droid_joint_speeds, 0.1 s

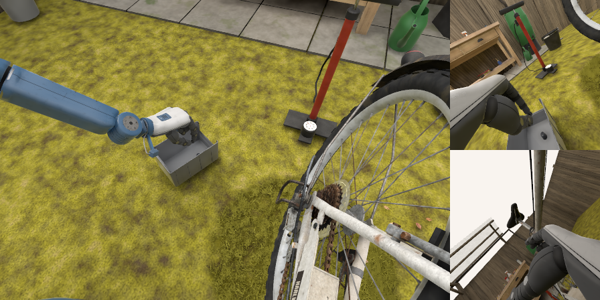R joints -23 36 -10 143 24 5 92, 473 -110 777, 25 93 28, 90 -33 28, 136, tips 21 -16 175, 30 149 177, 6 149 178, -18 150 173, -40 147 146. L joints 13 64 -59 78 147 27 -54, 629 649 183, 31 4 -95, -88 -37 -30, 0, tips 21 -53 177, 23 -80 178, 9 -62 94, -14 -59 84, -31 -58 76. Torso joints 17. Camera 544 34 976, 20 54 -82, 93 -37 -2

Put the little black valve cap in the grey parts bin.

[0.00, 0.00, 0.00, 0.00, 0.00, 0.00, 0.00, 0.00, 0.000, 0.000, 0.000, 0.000, 0.000, 0.000, 0.000, 0.000, 0.000, 0.000, 0.000, 0.000, 0.000, 0.000, 0.000, 0.01, -0.02, -0.01, -0.04, 0.03, -0.03, -0.02, 1.00, 0.000, 0.000, 0.000, 0.000, 0.000, 0.000, 0.000, 0.000, 0.000, 0.000, 0.000, 0.000, 0.000, 0.000, 0.000, 0.000]
